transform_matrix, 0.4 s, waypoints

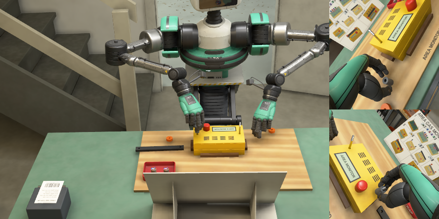R 537 -84 113, 2 3 -100, 87 50 3, 8, tips 15 33 124, 24 57 125, 6 56 126, -10 43 56, -22 42 51. L 476 170 42, 1 0 -100, -87 49 0, 28, tips 15 -25 124, 23 -68 126, 6 -69 125, -10 -41 66, -22 -39 59. Base. Camera 2077 -64 1151, -85 -8 -53, -6 100 -6
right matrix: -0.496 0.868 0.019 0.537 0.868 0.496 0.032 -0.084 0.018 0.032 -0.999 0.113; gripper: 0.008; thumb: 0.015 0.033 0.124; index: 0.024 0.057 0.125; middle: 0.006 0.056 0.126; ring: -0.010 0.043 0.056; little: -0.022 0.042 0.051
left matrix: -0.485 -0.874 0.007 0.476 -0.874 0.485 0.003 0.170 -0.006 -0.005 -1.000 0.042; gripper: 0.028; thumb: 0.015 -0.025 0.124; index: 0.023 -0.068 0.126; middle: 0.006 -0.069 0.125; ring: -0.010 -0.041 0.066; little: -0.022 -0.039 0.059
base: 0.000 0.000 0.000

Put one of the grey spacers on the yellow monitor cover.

right matrix: -0.497 0.868 0.019 0.537 0.868 0.496 0.032 -0.085 0.018 0.033 -0.999 0.101; gripper: 0.000; thumb: 0.016 0.046 0.120; index: 0.023 0.050 0.123; middle: 0.006 0.050 0.123; ring: -0.010 0.043 0.055; little: -0.021 0.041 0.051
left matrix: -0.485 -0.875 0.007 0.476 -0.875 0.485 0.003 0.171 -0.006 -0.005 -1.000 0.041; middle: 0.006 -0.068 0.125; little: -0.021 -0.039 0.059
